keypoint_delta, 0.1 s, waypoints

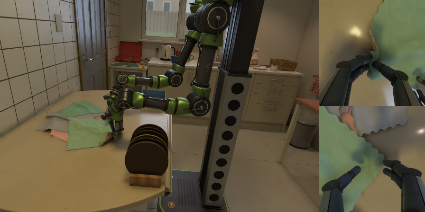R -249 525 1103, 0 100 0, 52 0 85, 50, tips 0 -34 146, 12 33 147, -12 33 147. L -199 515 904, -7 99 8, -68 -11 72, 0, tips 0 7 143, 12 -8 145, -12 -8 145. Base. Camera 1342, 2 36 93, 100 -6 0

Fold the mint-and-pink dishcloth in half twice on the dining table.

R499522497498499495500499504t500500500i500501500m500500500 L500500500t500493496i500506498m500506498 B500500500
